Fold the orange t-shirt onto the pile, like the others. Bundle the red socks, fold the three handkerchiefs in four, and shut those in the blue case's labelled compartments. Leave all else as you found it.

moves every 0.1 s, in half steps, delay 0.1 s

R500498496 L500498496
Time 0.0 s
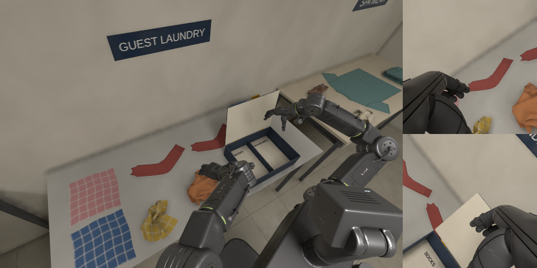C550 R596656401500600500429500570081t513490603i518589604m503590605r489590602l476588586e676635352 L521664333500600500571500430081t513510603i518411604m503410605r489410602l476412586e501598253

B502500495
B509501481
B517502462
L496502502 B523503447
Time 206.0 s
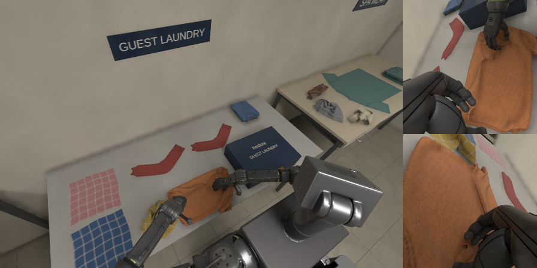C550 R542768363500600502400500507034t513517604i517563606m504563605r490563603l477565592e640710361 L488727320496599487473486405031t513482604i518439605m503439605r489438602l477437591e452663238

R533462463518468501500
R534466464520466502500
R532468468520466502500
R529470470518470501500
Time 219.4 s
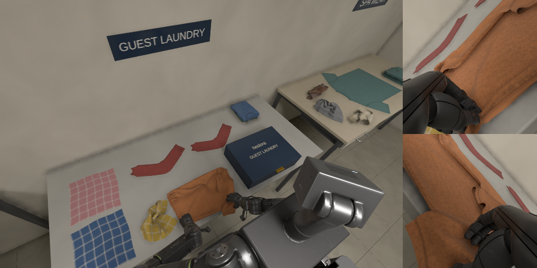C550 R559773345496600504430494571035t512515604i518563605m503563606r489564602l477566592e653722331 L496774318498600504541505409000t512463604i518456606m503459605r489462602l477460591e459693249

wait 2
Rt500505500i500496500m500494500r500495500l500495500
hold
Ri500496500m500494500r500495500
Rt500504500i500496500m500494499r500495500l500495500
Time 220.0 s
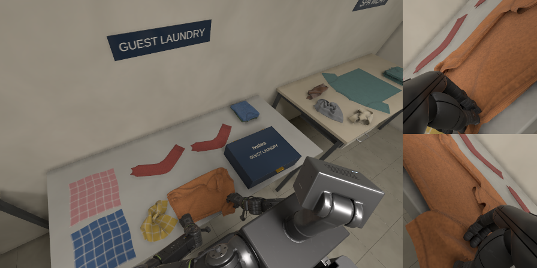C550 R559774345496600504430494571026t512520604i517559605m503558606r489559602l477561592e653722331 L496774318498600504541505409000t512463604i518456606m503459605r489462602l477460591e459693249

Rt500504500i500496500m500494499r500495500l500495500
Rt500504500i500496500m500494500r500495500l500495500
Rt500504500i500496500m500495500r500495500l500494500
Rt500504500i500496500m500495500r500495500l500495500
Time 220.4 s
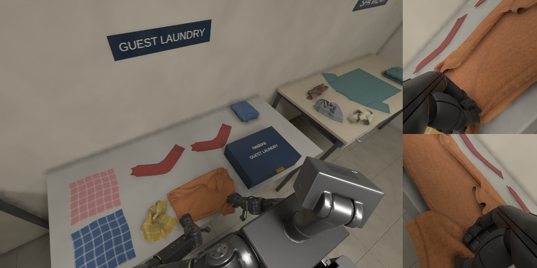C550 R559774345496600504430494571018t512523605i517556605m503552605r489554602l477556592e653722331 L496774318498600504541505409000t512463604i518456606m503459605r489462602l477460591e459693249

Rt500505500i500496500m500495500r500495500l500494500
Rt500505500i500495500m500495500r500495500l500494500
Rt500505500i500495500m500495500r500495500l500494500
Rt500505500i500495500m500494500r500495500l500494500
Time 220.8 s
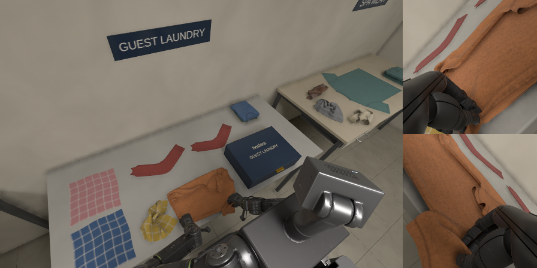C550 R559774345496600504430494571008t513528605i517551605m503546606r489548602l476549592e653722331 L496774318498600504541505409000t512463604i518456606m503459605r489462602l477460591e459693249

Rt500506500i500495500m500494500r500495500l501494500
Rt500506500i500495500m500494500r500495500l501494500
Rt500507500i500494500r500494500
Rt500508499i500494499m501496499
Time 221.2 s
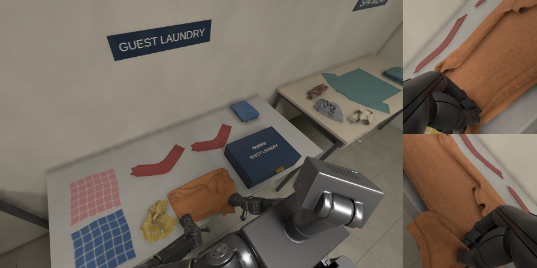C550 R559773345496600504430494571000t513531606i518546606m503542607r489542602l477542592e653722331 L496774318498600505541505409000t512463604i518456606m503459605r489462602l477460591e459693249

Rt500509498i500493498
Rt501513496m501495497
Rt503531486i498485493m501490494
Rt506544472i497477488m502485491
R500502500t507548465i496474485m502483490
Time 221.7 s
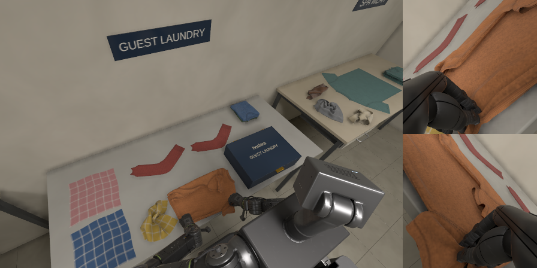C550 R559773345496600504430494571000t513533606i520543606m504542607r489538602l477540592e653722331 L496774318498600505541505409000t512463604i518456606m503459605r489462602l477460591e459693249

Ri495476486
Ri496475485
Rt508544467
hold
hold
R500500500
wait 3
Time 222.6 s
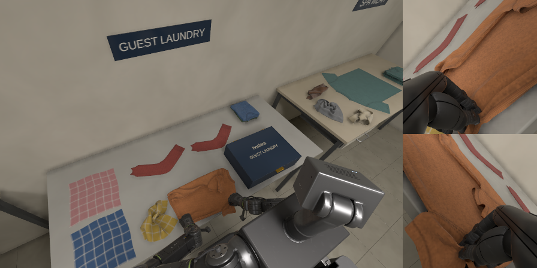C550 R559774345496600504430494571000t513536605i518543606m503540606r489538602l477540592e652722331 L496774318498600505541505409000t512463604i518456606m503459605r489462602l477460591e459693249

R500502500
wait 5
R501492503498502499500 L502494497498500499500
R500482504496502495500 L505484496495500497500
R495468509492500493500 L503474499491500495500
R493458512490500490500 L499468506489500496500
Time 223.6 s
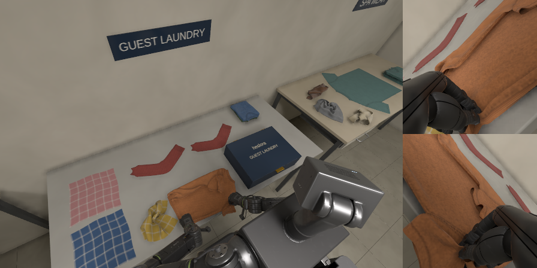C550 R559772345498600502430497572000t513536605i518543606m503540606r489538602l477540592e652722332 L497772317499600503541503409000t512463604i518456606m503459605r489462602l477460591e459693249

R490452517488500489500 L496464511485500494500
R487452522488500489500 L493464517485500494500
R486458524490500490500 L491468520485500494500
R476460521490496494500e462482573 L489476519487500495500
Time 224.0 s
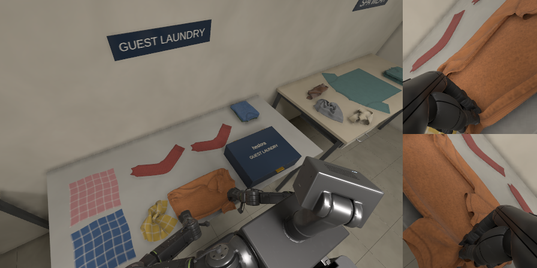C550 R556763349505600495430507571000t513536605i518543606m503540606r489538602l477540592e647722338 L495766320503600493542493409000t512462604i518456606m503459605r489462602l477460591e456688251

R477466519490496494500e453434649 L490480517489502496500
R484472532492500491500e446396686 L487480522490502494500
R490476550490504485500e445394655 L485480530486500492500
R482478559487504483500e448420602 L481480537483500493500
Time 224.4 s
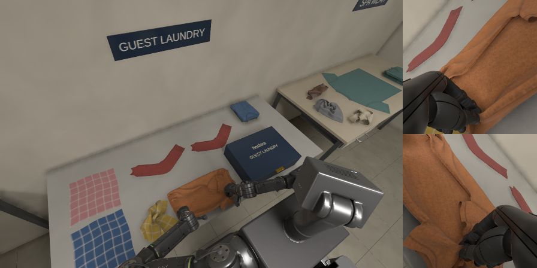C550 R553758353509599491430513570000t513537605i518543606m503540606r489538602l477540592e640714357 L493763323506599487541486410000t512462604i518456606m503459605r489462602l477460591e455687254

R473478558486502485500e449440568 L480484539483500493500
R475484543488500489500e461460544 L485488530487500495500
R486490524e479476525
hold
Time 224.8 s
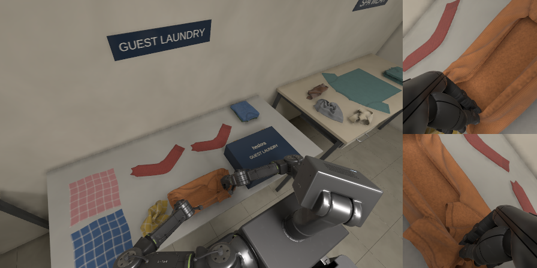C550 R549755362518597482432525569000t513538604i519545606m503540607r489538602l477540592e631701373 L490760329510597477540475412000t512462604i518455606m503459605r489462602l477460591e454684260

L501498498
hold
hold
hold
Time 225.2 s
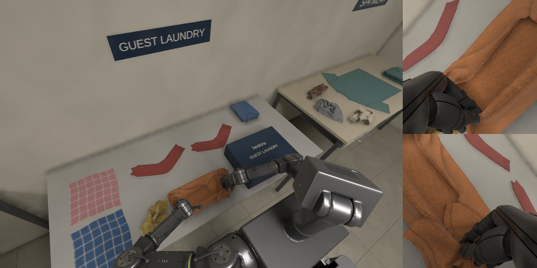C550 R549755362518597482432525569000t514539604i519546607m503539606r489538602l477540592e631701373 L490760329510597477540475412000t512462604i518455606m503459605r489462602l477460591e454684260

hold
Ri496471484
hold
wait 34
R492500518495500497500e486486513 L493500512495500497500
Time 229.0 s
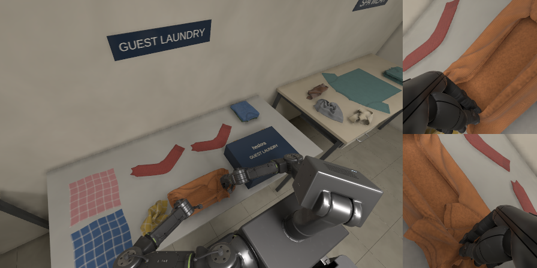C550 R549755362518597482432525569000t514539604i519546607m503539606r489538602l477540592e631701373 L490760329510597477540475412000t512462604i518455606m503459605r489462602l477460591e454684260

R481502537491500492500e469472526 L485502526489500496500
R470508552488500489500e453462533 L481506537483500493500
R468514555486500488500e448462530 L479510541482500492500
R470520552486500488500e447464524 L480514539482500492500
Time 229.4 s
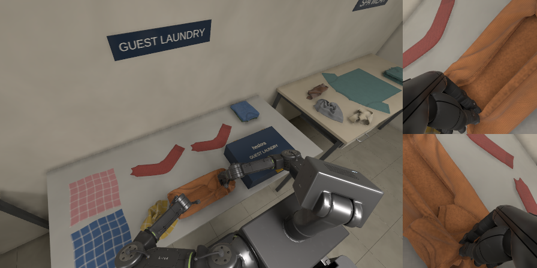C550 R545757370524594476434534567000t514539604i519546607m503539606r489538602l477540592e624696377 L487762335514594469539466414000t512461604i518456606m503458605r489462602l477460591e455685266

R474526545486500488500e445470519 L483518534483500493500t508458468
R478532538486500488500e448484509 L487522527483500493500
R482536531488500489500 L488526521485500494500
R486538524490500490500 L490526517485500494500
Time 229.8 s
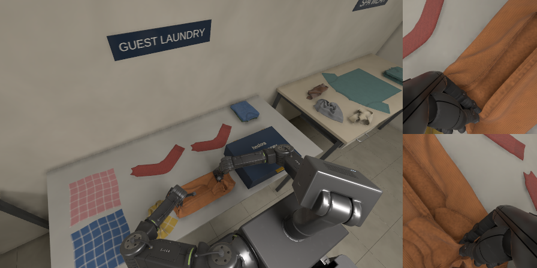C550 R541761376530590469437544564000t514539604i519546607m503539606r489538602l477540592e617692380 L484765339518590460537456418000t512461604i518456606m503458605r489462602l477460591e456686273

R490538517490500490500 L493526512487500495500
R495532509492500491500 L498522508490500494500
R498526503493500492500 L501518503491500495500
R502516501
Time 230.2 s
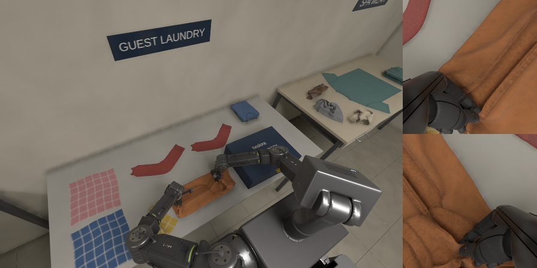C550 R539768380536585463440552561000t514539604i519546607m503539606r489538602l477540592e610694378 L483770342522585453535448422000t512461604i518456606m503458605r489462602l477460591e458688279

L501504498
hold
hold
R501498498
hold
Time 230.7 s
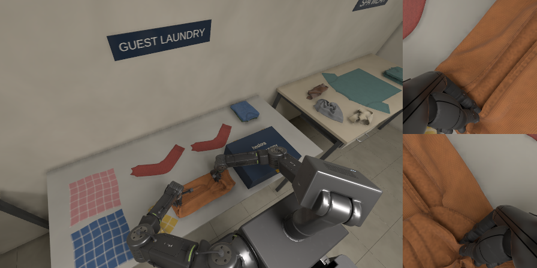C550 R539769380537585462441553561000t514539604i519547607m503538606r489538602l477540592e609695378 L483770341522585452535447423000t512461604i518456606m503458606r489462602l477460591e459688279

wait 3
R502498501t505534476i497476487m502491493r500503500l499502500 L502498501t506465476i497523488m501510494r500497500l500498501
R501496503t501513492i498491495m501504497r499510501l497509501 L501496503t503487492i499505497m500499498r500492500l501494501
R500494504t499489500i499507499m500516499r499518502l498515501 L500494504t501511500i499492499m500489500r499484500l500485501
R498490503t498481501i499512500m500517500r500513500l500515500 L498490503t500517501i499488500m500487500r499485500l500486500e498490511
R497486505t498478501i499509498m501516500r501508499 L497486505t500520501i499488499m501487500r501489500l500488499
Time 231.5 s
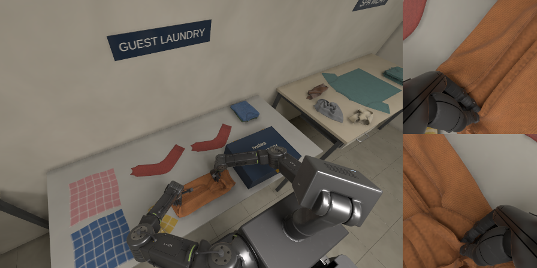C550 R539769380537585462441553561000t514537603i518550606m503547605r488550604l475551593e609694378 L483770342522585452535447423000t513463603i518451606m503452605r489452602l477451593e459688280

R496478507t499485501i500506499m501508500r501505499l501505499e495484509 L497480505t500513501i500492500m500493500r501494500l500493499
R498470508t500495500i500501499m501502500l501503499e495476513 L496474507t500504500i500498499m500498500
R499462509t500501500e497466517 L495466509i500501500m500501500
R505458507500498500500i500499500e504468516 L493460508500502500500
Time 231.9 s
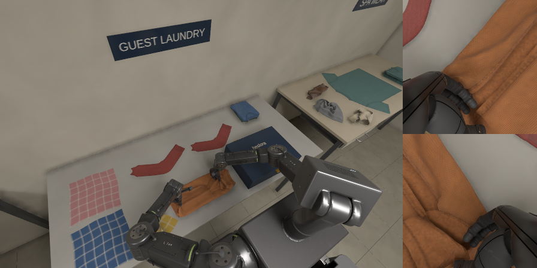C550 R538766381537585462441553561026t512519604i518558605m504558605r489557603l476558592e608692379 L482767343522585452535447423024t513479604i518442605m503442605r489444602l477442592e458686280

R510454506501490505500e520470516 L494450506506514501500t500499500
R520452505503480511500 L495442501512528500500
R530450501505470515500 L494432499516538500500
R537448500507466516500 L493428496517542498500
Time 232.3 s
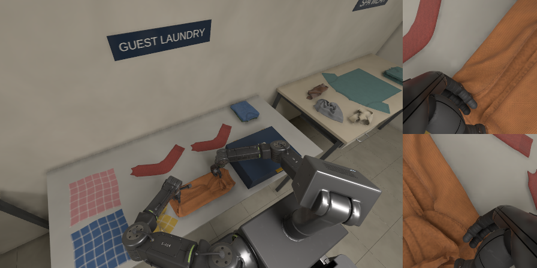C550 R540757383536587466434549557023t512521604i517557605m504557605r489558603l477559591e614686383 L480758345517587454527451417022t513478604i518444605m503444605r489443602l477441592e455681277

R539448500507466516500 L491424495519542499500
R538448501505466515500 L491424495520542498500
R538448501505466515500 L491424495517542498500
R539448500505466515500 L490424497517542498500
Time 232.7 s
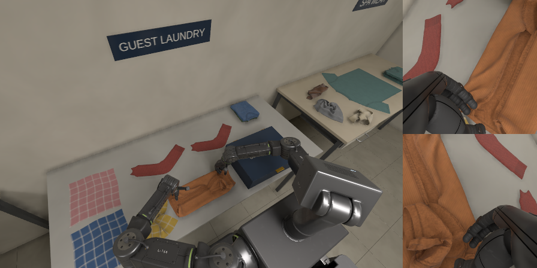C550 R546748384534592478419540543023t512521604i517557605m504557605r489558603l477559591e626681384 L478745344506592461504461408022t513478604i518444605m503444605r489443602l477441592e452675270

R541448501505466515500 L491426495517542498500
R541448501505466515500 L490426494520542498500
R541448501505466515500 L490426494520544498500
R539450500504468516500 L490424494519544499500
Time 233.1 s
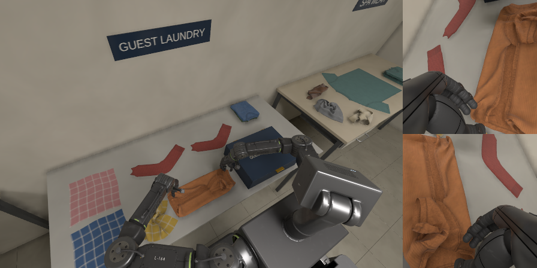C550 R553739384528595489408530526023t512521604i517557605m504557605r489558603l477559591e638676383 L476732344499596472479472406022t513478604i518444605m503444605r489443602l477441592e450670263

R539452500504468516500 L491428495517542498500
R537454500505468515500 L491432495517542498500
R532458500505472512500 L493440496514536499500
R527464502504478509500 L493450496512528500500e497480485
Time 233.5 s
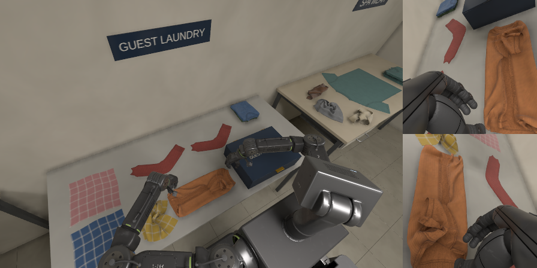C550 R559732385521598496403522511023t512521604i517557605m504557605r489558603l477559591e646672381 L474721344494598482458481411022t513478604i518444605m503444605r489443602l477441592e450667260

R518478501 L495468497507516500500
R510490499501494503500
L501496498
hold
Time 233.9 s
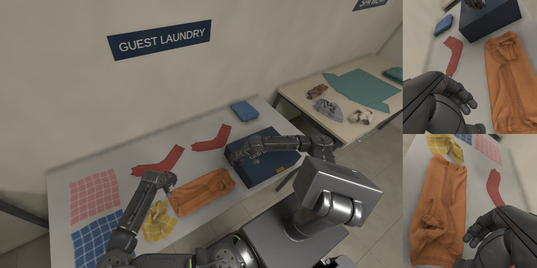C550 R562727385517599500401517501023t512521604i517557605m504557605r489558603l477559591e651670380 L473714344492599489446486417022t513478604i518444605m503444605r489443602l477441592e449664258

hold
R493516480499496502500t500493500i500507500m500506500r500507499l500507500
R485534461500492504500t500490500i500511500m500510500r500510499l500510500
R477554440498486508500
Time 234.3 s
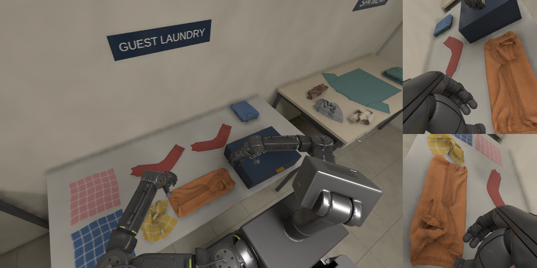C550 R561729383517599500401517500029t512519604i518560605m504560605r489561602l477562592e650671380 L473714344492599489446486417022t513478604i518444605m503444605r489443602l477441592e449664258

R472564428498482511500i500505500r500505500l500505500
R470572420498480511500l500502500
R468576416497478512500
R468580416497478512500
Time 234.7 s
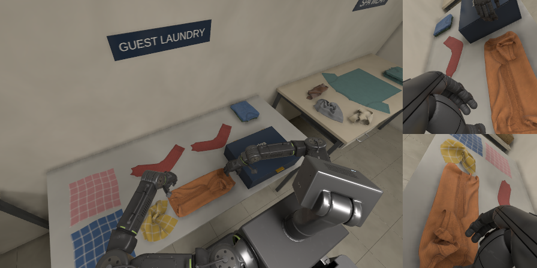C550 R556740371511599501401511489043t512512604i518567605m504567605r489568602l477569592e646680379 L473714344492599488446486417022t513478604i518444605m503444605r489443602l477441592e449664258

R467580421497478512500
R471580430498478511500
R475578444498478511500
R480574458499478509500
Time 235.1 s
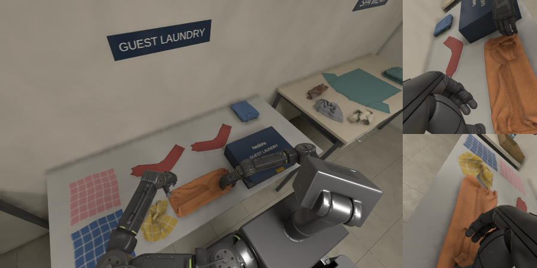C550 R550753360505600500403505477044t512511604i518567605m504567605r489568602l477569592e641687378 L473714344492599488446486417022t513478604i518444605m503444605r489443602l477441592e449664258

R483568474498478508500
R485558489
R485548503501492503500
R485534514e472504505
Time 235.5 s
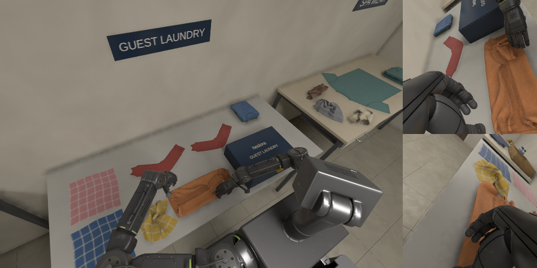C550 R546765354501600499406501465044t512511604i518567605m504567605r489568602l477569592e635694377 L473714344492599488446486417022t513478604i518444605m503444605r489443602l477441592e449664258

R484522523e473498507
R484510532
R483504537
R482500538
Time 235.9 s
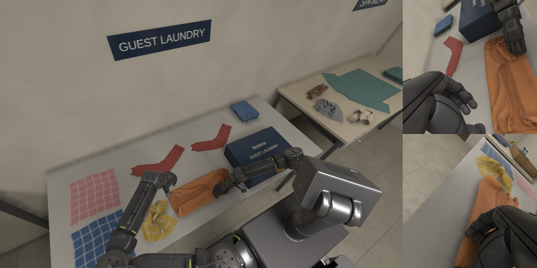C550 R543771358501600500407501464044t512511604i518567605m504567605r489568602l477569592e630694377 L473714344492599488446486417022t513478604i518444605m503444605r489443602l477441592e449664258

R481498537
R481496537
R481496537
R481498537
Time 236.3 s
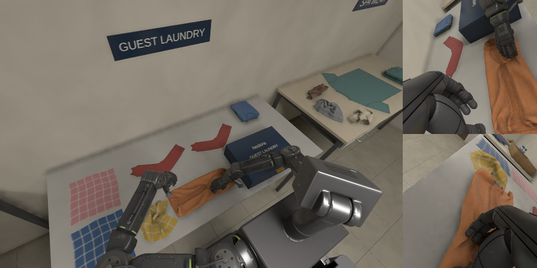C550 R540771365501600500407501464044t512511604i518567605m504567605r489568602l477569592e627693379 L473714344492599488446486417022t513478604i518444605m503444605r489443602l477441592e449664258

R482498538
R482498538
R482500538
R481500537
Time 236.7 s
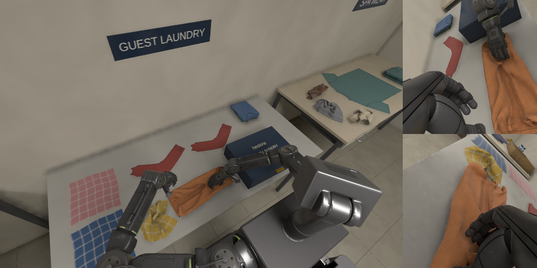C550 R536770372501600500407501464044t512511604i518567605m504567605r489568602l477569592e623693379 L473714344492599488446486417022t513478604i518444605m503444605r489443602l477441592e449664258

R481500537
R481500537
R481500537
R481500537
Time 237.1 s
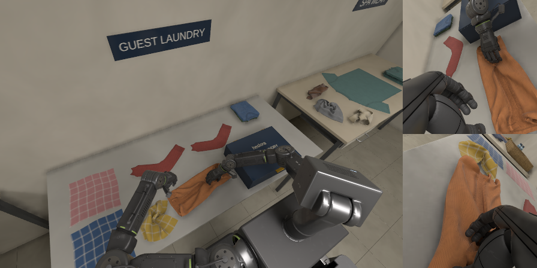C550 R533771379501600500407501464044t512511604i518567605m504567605r489568602l477569592e619694379 L473714344492599488446486417022t513478604i518444605m503444605r489443602l477441592e449664258

R483498537
R483490537
R487482534
R492466530e490482510
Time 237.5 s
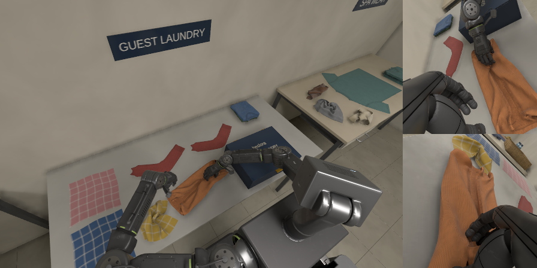C550 R529770386501600500407501464044t512511604i518567605m504567605r489568602l477569592e614694379 L473714344492599488446486417022t513478604i518444605m503444605r489443602l477441592e449664258

R502452524e503472515
R513434517500506500500e522458522
R523420509499514497500
R536406502501524494500
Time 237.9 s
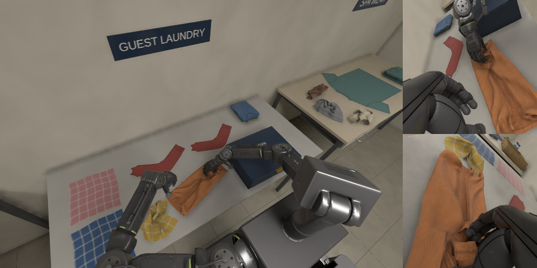C550 R529763390501600500407501464044t512511604i518567605m504567605r489568602l477569592e615690381 L473714344492599488446486417022t513478604i518444605m503444605r489443602l477441592e449664258

R544400496502532492500
R549398491501536491500
R548400489501536491500
R544410488501532491500
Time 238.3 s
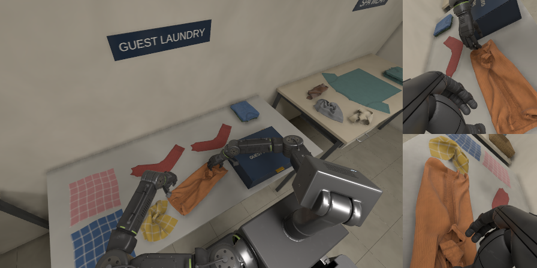C550 R536746390505600501402505481044t512511604i518567605m504567605r489568602l477569592e626678385 L473714344492599488446486417022t513478604i518444605m503444605r489443602l477441592e449664258

R537424489501524494500
R525450493500514496500
hold
hold
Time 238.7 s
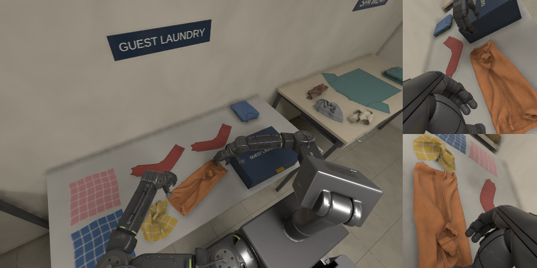C550 R543732389509600501400509498044t512511604i518567605m504567605r489568602l477569592e635670385 L473714344492599488446486417022t513478604i518444605m503444605r489443602l477441592e449664258

hold
R494512499499506502500t500497500i500502500m500503500r500503500l500503500
R487524499501514503500t500492500i500508500m500508500r500508500l501506500
R478542499500524504500t500490500i500510500m500509500r500510500l501507499e477522500
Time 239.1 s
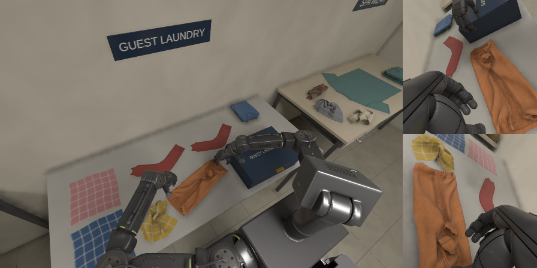C550 R542733389509600500400509500046t512510604i518568605m504569605r489569602l477571592e634672385 L473714344492599488446486417022t513478604i518444605m503444605r489443602l477441592e449664258

R471554502501532505500
R467564502500536507500l500503499
R464566502502538508500
R462568501502538508500
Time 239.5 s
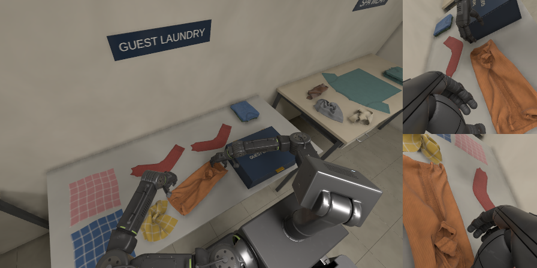C550 R537741389506600499401506516063t512502604i518577605m504576605r489578602l478575592e630676385 L473714344492599488446486417022t513478604i518444605m503444605r489443602l477441592e449664258

R464566502503538506500
R468564500503534506500
R472562500503530506500
R482558499
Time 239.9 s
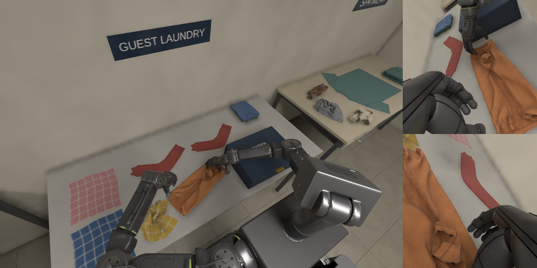C550 R531753390502600498407503537063t512501604i518577605m504577605r489578602l477579590e624686382 L473714344492599488446486417022t513478604i518444605m503444605r489443602l477441592e449664258

R493556500
R500552500502504501500
R503548499502502501500
R503540499e487516490
